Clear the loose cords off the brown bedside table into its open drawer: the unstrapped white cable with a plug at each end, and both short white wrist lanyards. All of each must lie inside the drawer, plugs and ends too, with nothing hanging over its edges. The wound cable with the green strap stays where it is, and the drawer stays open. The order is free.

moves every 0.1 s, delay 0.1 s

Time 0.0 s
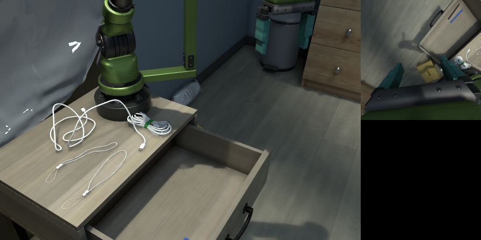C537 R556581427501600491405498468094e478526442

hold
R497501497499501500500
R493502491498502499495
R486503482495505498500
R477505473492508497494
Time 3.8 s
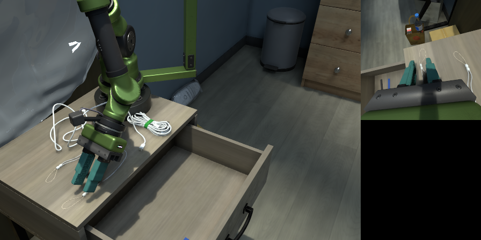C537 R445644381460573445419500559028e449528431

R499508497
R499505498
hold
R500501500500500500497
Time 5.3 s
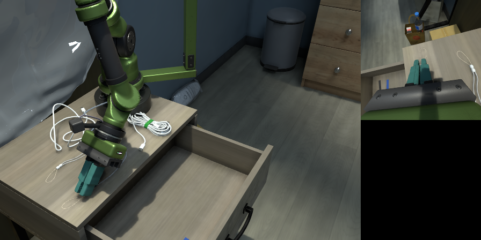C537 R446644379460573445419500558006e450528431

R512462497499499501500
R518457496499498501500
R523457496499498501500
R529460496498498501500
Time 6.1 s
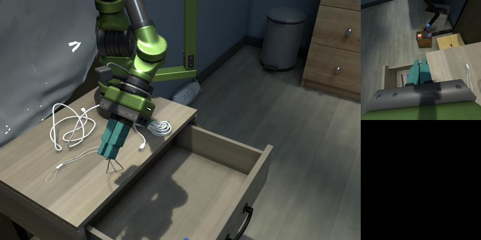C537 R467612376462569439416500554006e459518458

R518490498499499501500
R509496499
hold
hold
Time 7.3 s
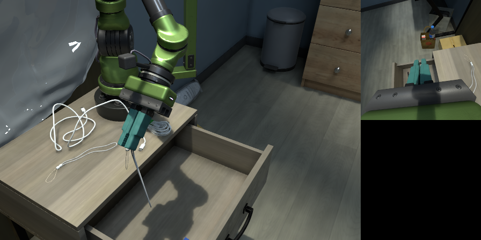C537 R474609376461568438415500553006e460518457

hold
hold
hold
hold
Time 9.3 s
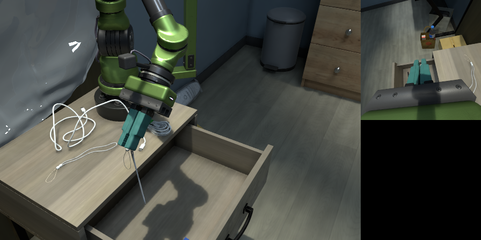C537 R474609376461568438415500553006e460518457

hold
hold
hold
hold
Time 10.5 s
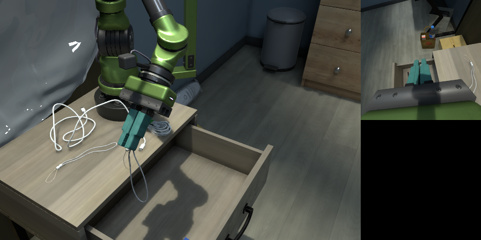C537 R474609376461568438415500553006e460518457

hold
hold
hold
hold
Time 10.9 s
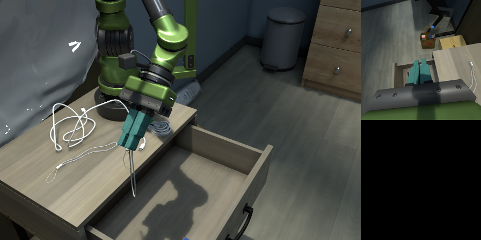C537 R474609376461568438415500553006e460518457

hold
hold
R504503505
R510508512
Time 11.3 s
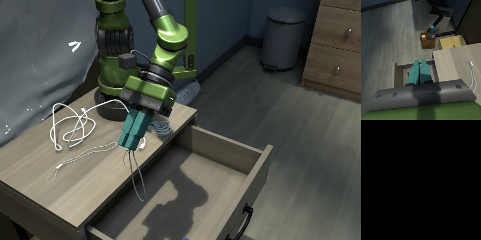C537 R474609376461568438415500553006e460518457

R518514521
R524519529501501500500
R527522534e507505480
R529523535501500499500
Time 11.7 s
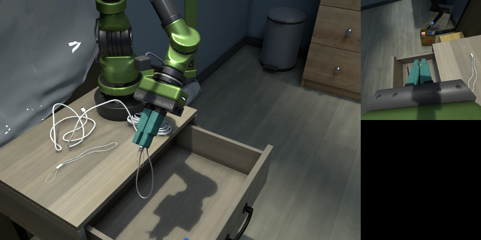C537 R482615386461568438415500553006e463520452

R529523535501501499500
R530524535
R530524536
R530523536501500499500
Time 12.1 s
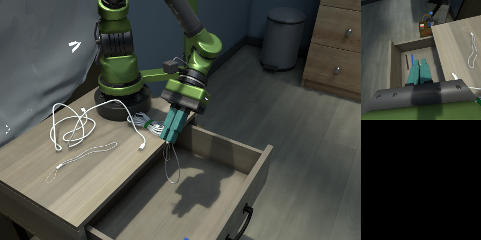C537 R495626402461569439416500554006e473525440

R529524535
R528526533501501499500
R524531528
R519535521501501500500
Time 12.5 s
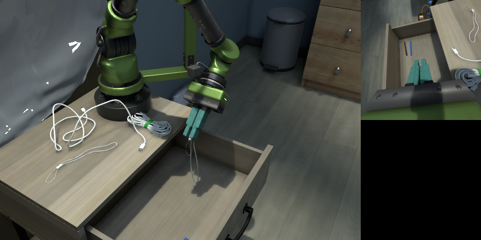C537 R508637417461570440416500555006e490536433

R510539509e529533483
R501541497501500499500e520533480
R493540486
R488537479
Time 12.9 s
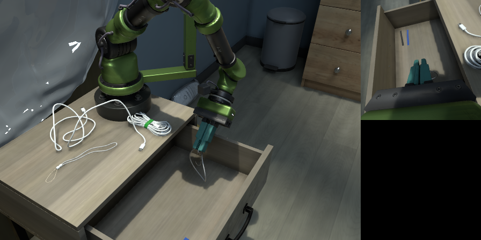C537 R511654419461570441417500556006e501551425

R484535476
R483534475
R484532476
R485529478500500500534e496523483
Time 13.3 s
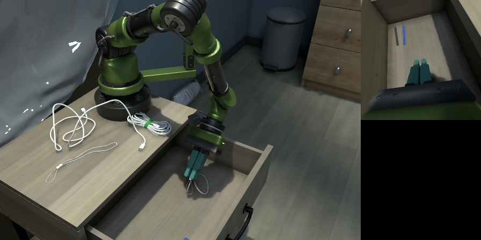C537 R504670409461571441417500556006e501561418

R488522483
R493514489
R497506495
R499502499
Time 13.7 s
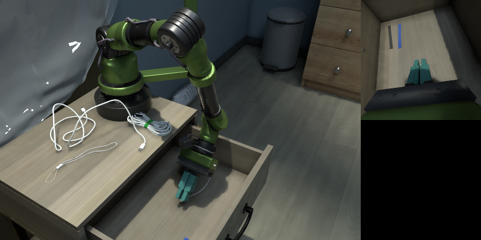C537 R500679402460571441417500556018e500567414

hold
hold
hold
hold
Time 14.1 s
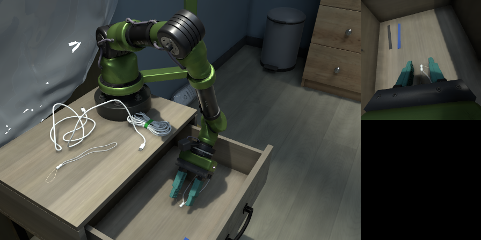C537 R500679402461571441417500556040e500567414

R499493498
R497484496501500499500
R494472494502501499500
R492462491502501499500
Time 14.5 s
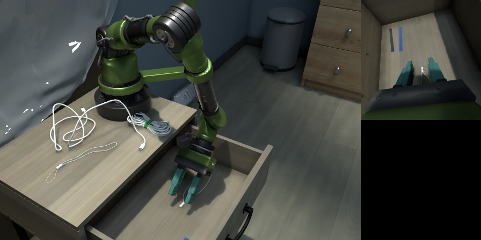C537 R498672401461572442417500556040e496559415

R491456490502501498500e466457510
R489454490502501498500e462456515
R485455491503501498500e461457521
R481457492503502498500e460459527
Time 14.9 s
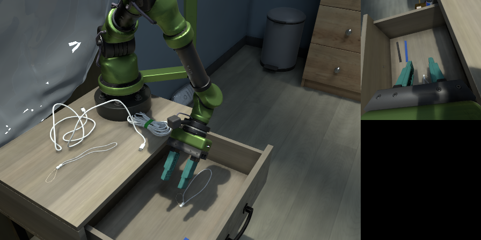C537 R493652396463575446418501557040e479540421

R475461494504502498500
R469466496505502497500
R463472499505502496500
R458478502505502496500
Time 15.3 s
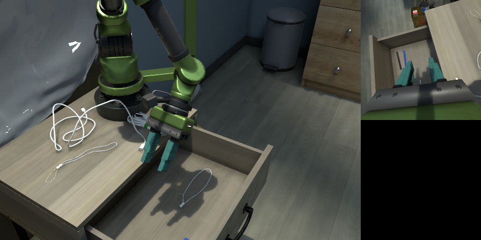C537 R480637395465581452420501559040e462524439

R455485504506503496500
R454490505507503495500
R453494507509502495500
R452497508510502495500
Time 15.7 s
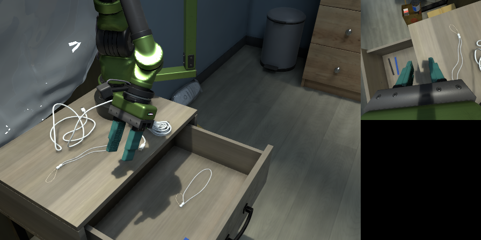C537 R459632397470588463422500562040e457518459

R452498508509503495500
R452500508507502495500
R454504507504502496500
R457508506502502497500
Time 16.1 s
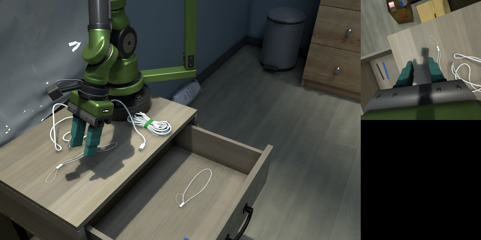C537 R438632400476593473424499565040e455517464

R462514505501501498500
R468518503
R478517501501500500500
R488512500
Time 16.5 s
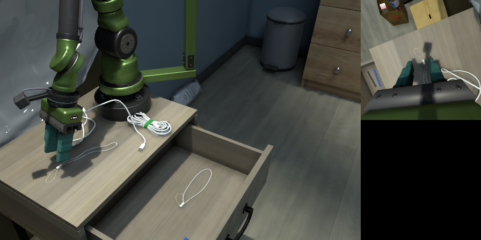C537 R424639402478594474425500566040e447519456

R495506500
hold
hold
hold
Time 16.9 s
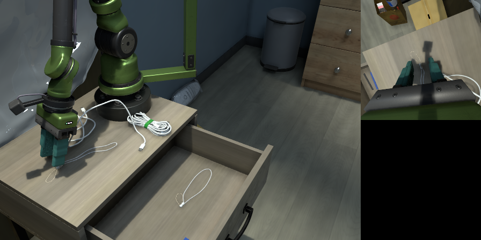C537 R423641402477594475425500566040e446519454

R500503500500500500497
R501507500500500500489
R501511500
R501514500500500500494
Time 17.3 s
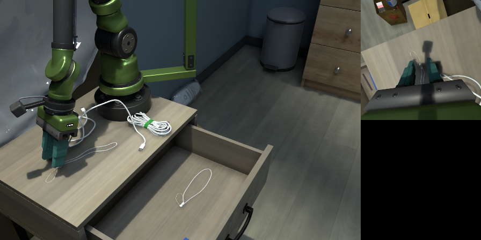C537 R423643401477594475425500566029e445520451

R502513500
R502509501
R501504501
hold
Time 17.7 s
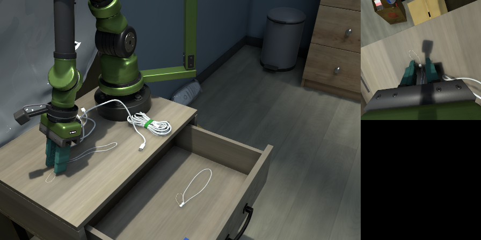C537 R424647402477594474425500566026e446522446

hold
R501501500500500500474
hold
hold
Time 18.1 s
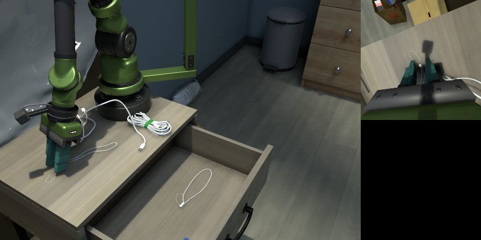C537 R424647402477594474425500566026e446522446

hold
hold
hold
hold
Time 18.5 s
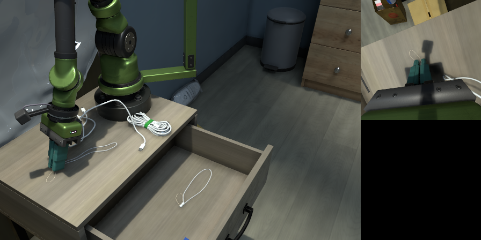C537 R424647402477594474425500566006e446522446

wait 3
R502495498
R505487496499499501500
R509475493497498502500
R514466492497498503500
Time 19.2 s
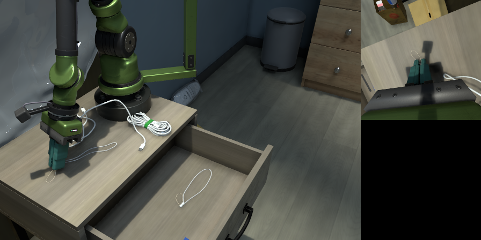C537 R426643400476593473424500565007e448519452

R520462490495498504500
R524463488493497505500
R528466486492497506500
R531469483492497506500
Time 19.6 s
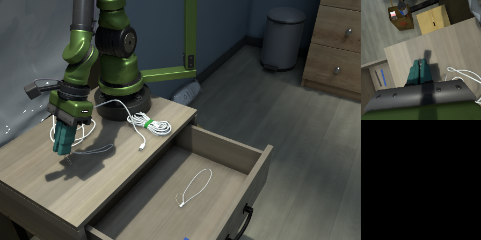C537 R435627396471589464422500562007e457517468

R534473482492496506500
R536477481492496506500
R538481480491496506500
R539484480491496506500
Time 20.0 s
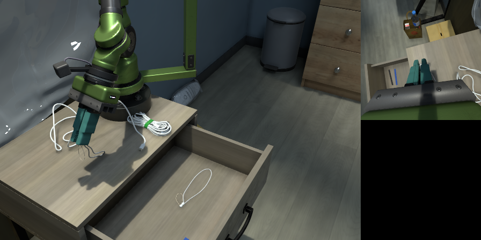C537 R450615388465580452419500558007e460517472

R539486481491496506500
R536489482492496505500
R527492486494497503500
R517494491496498502500
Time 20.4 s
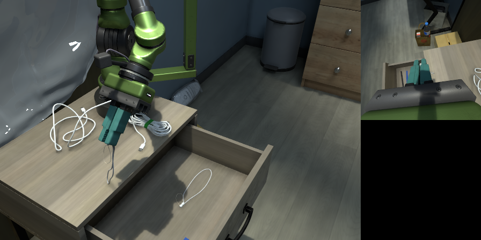C537 R466610380462570440415500553006e459517464

R508497496
hold
hold
hold
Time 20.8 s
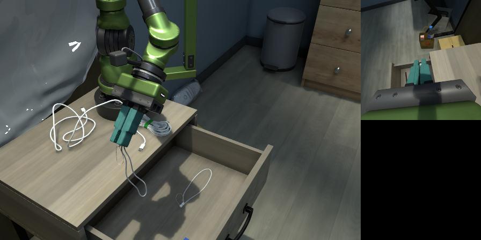C537 R470609378462568438415500552006e459517462

hold
hold
hold
hold
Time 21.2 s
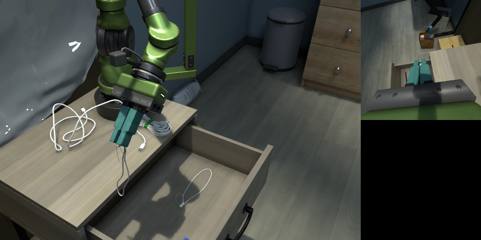C537 R469609378462568438415500553006e459517462

hold
hold
hold
hold
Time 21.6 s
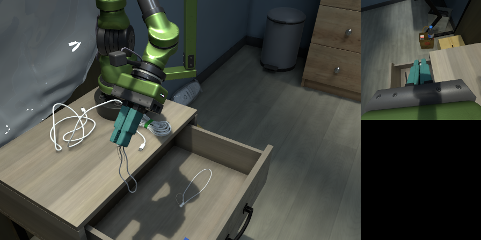C537 R469609378462568438415500553006e459517462

hold
hold
hold
hold
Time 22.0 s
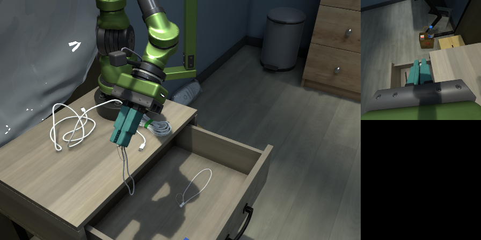C537 R469609378462568438415500553006e459517462

hold
hold
hold
hold
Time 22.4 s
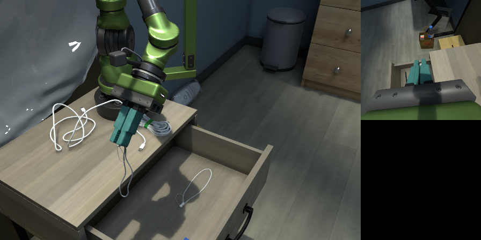C537 R469609378462568438415500553006e459517462

hold
hold
hold
hold
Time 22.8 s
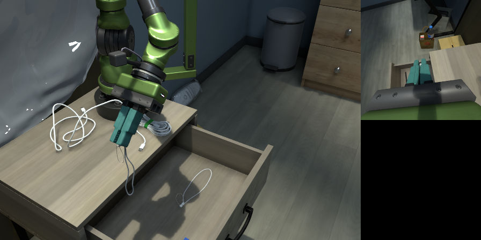C537 R469609378462568438415500553006e459517462

hold
hold
hold
hold
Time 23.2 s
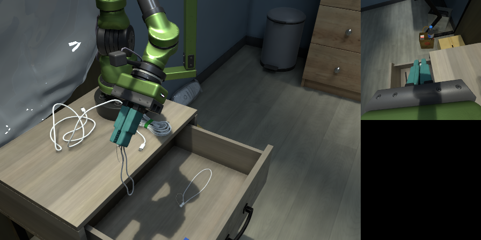C537 R469609378462568438415500553006e459517462

R505503505
R511508511
R519514521
R525518529501501500500
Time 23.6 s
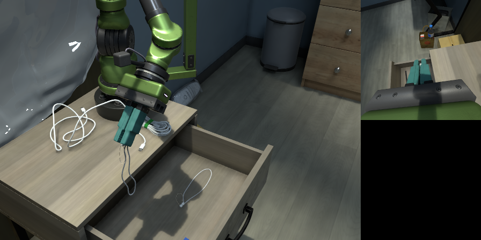C537 R473611382462568438415500553006e460518460

R529521533
R531523535
R532524536501501499500e514511465
R532524535
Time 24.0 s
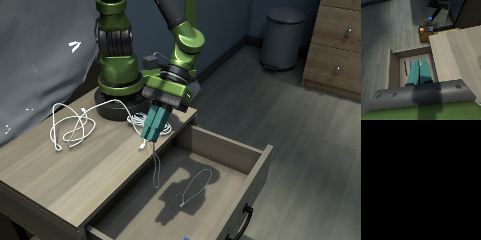C537 R486620397461569439415500553006e465521449

R532523535
R531523535
R531524535501501499500
R530525534
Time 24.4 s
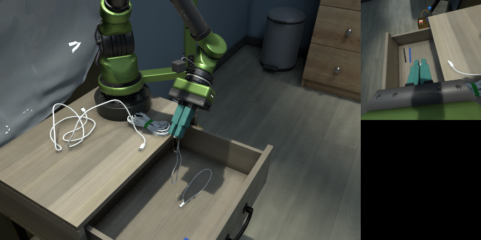C537 R500631413461569439416500554006e480529436

R527529529
R522534522501501500500e540534484
R513539510
R504542498501500499500
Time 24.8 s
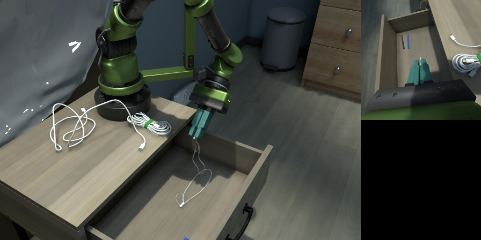C537 R510644424460570441417500556006e497544429

R495541487
R488538480
R484536476e500526479
R483534475
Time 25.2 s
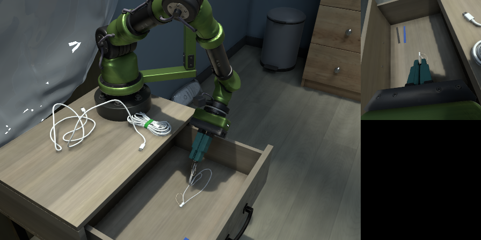C537 R507662418461570441417500556006e502557422

R484533475
R485530477500500500534
R488522483
R493514489
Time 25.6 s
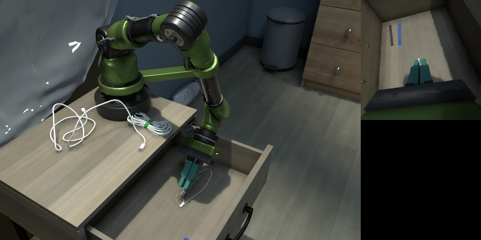C537 R500676407460570441417500556006e501566415

R497507495
hold
hold
hold
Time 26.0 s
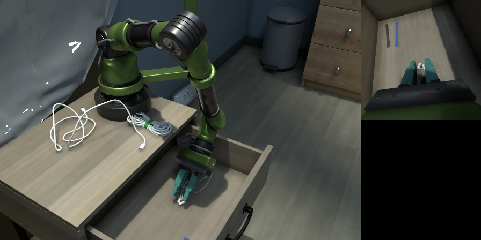C537 R499679405461571441417500556038e501567414

hold
hold
hold
hold
